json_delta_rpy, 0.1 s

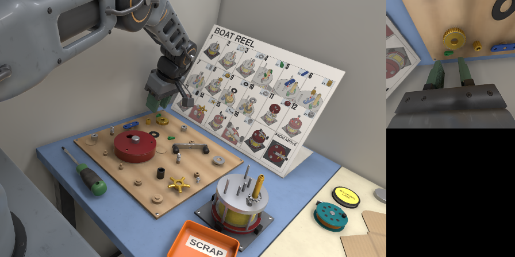R 627 268 39, -2 28 -96, -100 -5 0, 32. Base. Camera 58 -277 455, 70 49 -52, 64 -75 15

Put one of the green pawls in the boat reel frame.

{"arm": {"position": {"x": 0.0, "y": 0.0, "z": -4.6}}}
